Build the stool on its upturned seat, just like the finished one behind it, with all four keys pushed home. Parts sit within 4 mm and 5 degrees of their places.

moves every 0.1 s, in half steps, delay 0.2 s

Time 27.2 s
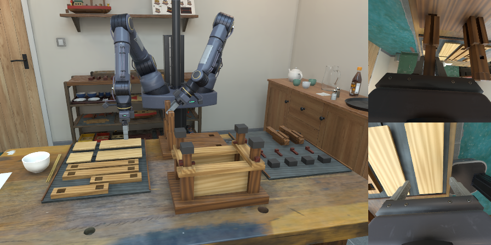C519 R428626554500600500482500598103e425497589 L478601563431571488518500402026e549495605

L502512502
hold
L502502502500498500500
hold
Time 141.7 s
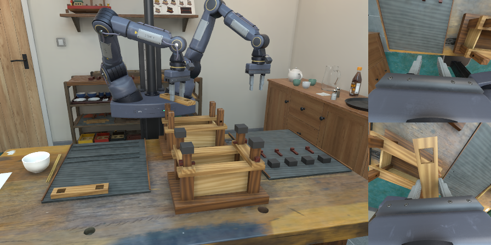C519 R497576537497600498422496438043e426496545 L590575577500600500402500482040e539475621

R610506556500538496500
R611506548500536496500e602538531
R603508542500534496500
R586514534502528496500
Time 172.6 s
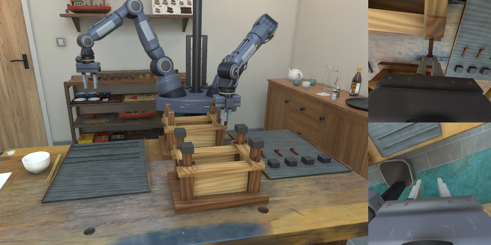C519 R378575590500600500400500504040e432476631 L544601522500600500598500518015e591500569

hold
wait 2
L501502510498500500500
L502504518
L501502520
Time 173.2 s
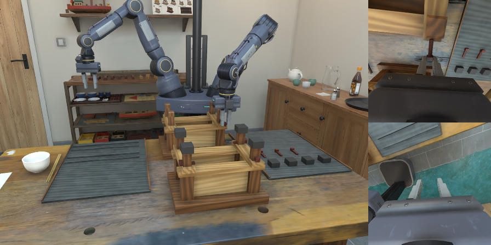C519 R378575590500600500400500504040e432476631 L544602523500600500598500518015e591500569

L500502518
L498500516
L498500518
L498500518
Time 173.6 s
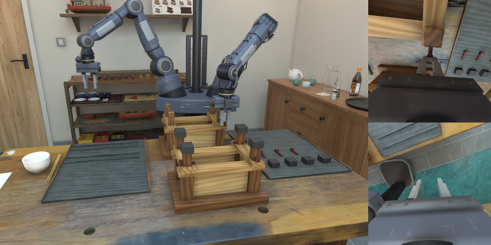C519 R378574590500600500400500504040e432476631 L544603526500600499598500518015e591498570

L498500516
L500502512500502500500
hold
hold
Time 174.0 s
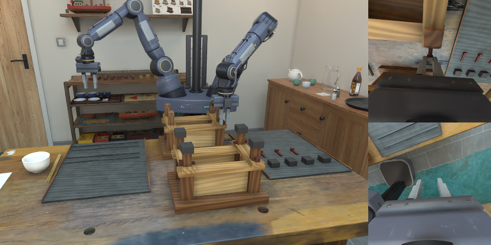C519 R378575590500600500400500504040e432476631 L544602528500600499598500518015e591497571

L502498502500500500500
hold
hold
hold
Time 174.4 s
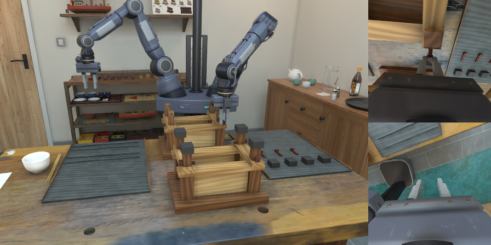C519 R378575590500600500400500504040e432476631 L544602528500600498598500517015e591497571

L502498502500500500500
hold
hold
hold
L500498502500500500511
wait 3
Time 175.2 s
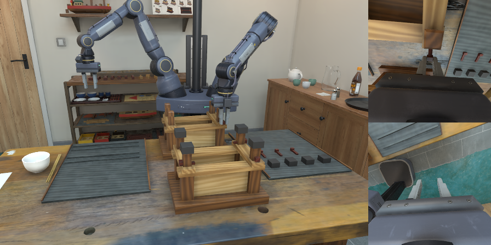C519 R378574590500600500400500504040e432476631 L544602528500600498598500518016e591497571

L502500502500500500540
L503492504500498500540
L501478508502494500540
L499476510502478500540
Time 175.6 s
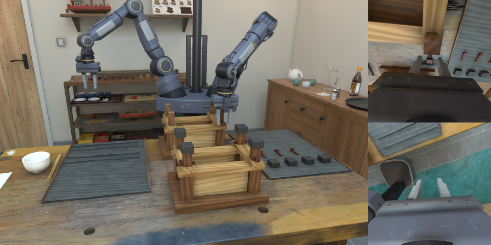C519 R378575590500600500400500504040e432476631 L544602529500600498598500518054e591497571

L500486512500454502537
L500494512500440502500
L500496512500438500500
L498498514500438500500
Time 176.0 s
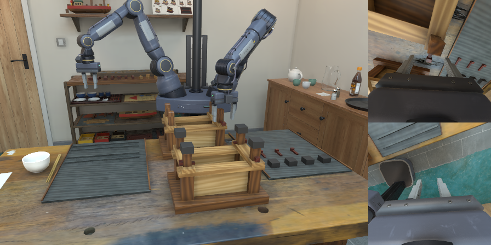C519 R378575590500600500400500504040e432476631 L543598531500600499589500546093e590493574

L498500516500438500500
L498500514500436500500
L498498514500438502500
L500498514500436502500
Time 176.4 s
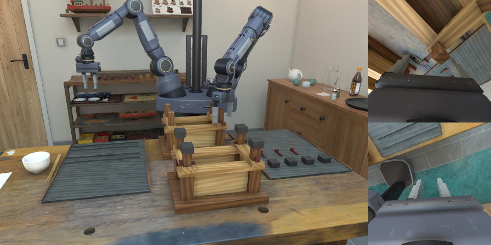C519 R378575590500600500400500504040e432476631 L542598533501600499558500581103e586490576

L500500514500438500500
L499504510500438500500
L501510504500438500474
L502510500500448502500
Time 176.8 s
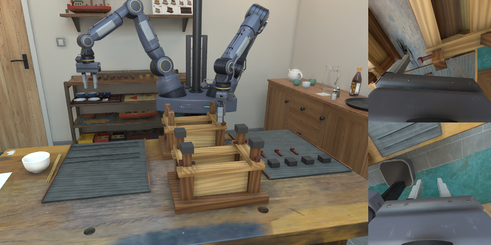C519 R378575590500600500400500504040e432476631 L542599536500600500514500599103e582487578

L502508498500460502460
L504506497500476500460
L502502500500490500469
hold
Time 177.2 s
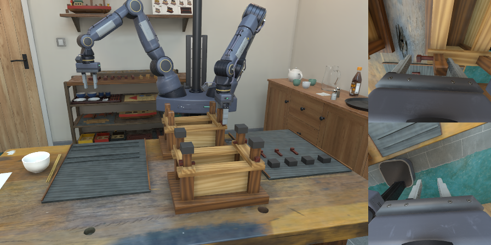C519 R378575590500600500400500504040e431476631 L542601535500600500484500599086e580487578

hold
hold
L502500502500502500489
L501500504
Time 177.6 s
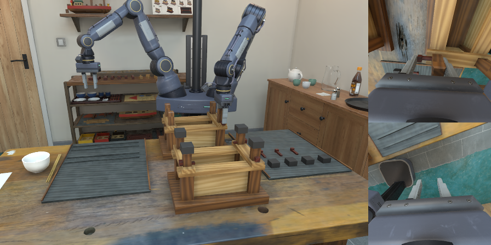C519 R378575590500600500400500504040e431476631 L542601535500600500482500598065e579487578

L501500506500500500488
L499500510
L501500506498500500487
L499500510
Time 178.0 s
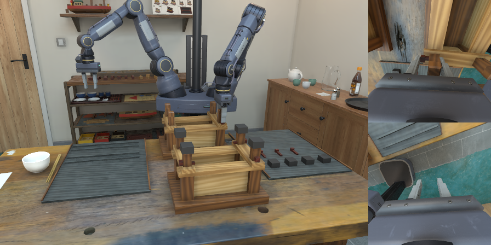C519 R378575590500600500400500504040e431476631 L542601537500600500482500598048e579487578

L501500506498500500481
L501500510
L500500512
L501500510
